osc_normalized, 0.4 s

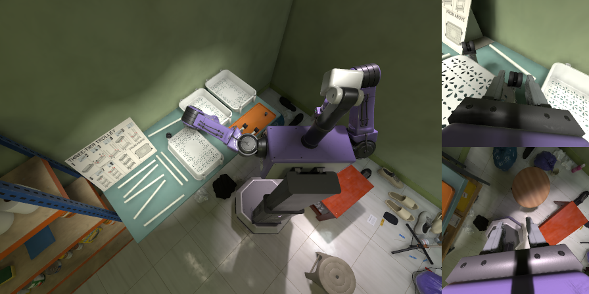R 410 -250 164, 18 0 -98, 0 -100 0, 44. L 424 606 107, 26 89 -38, 96 -28 -1, 44. Base. Camera -324 342 1259, 44 2 -90, 1 -100 -2

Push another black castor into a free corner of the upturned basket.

[0.000, 0.000, 0.000, 0.000, 0.000, 0.000, 0.06, -0.050, -0.182, 0.122, 0.007, 0.005, -0.002, 0.05, 0.000, 0.000, 0.000]
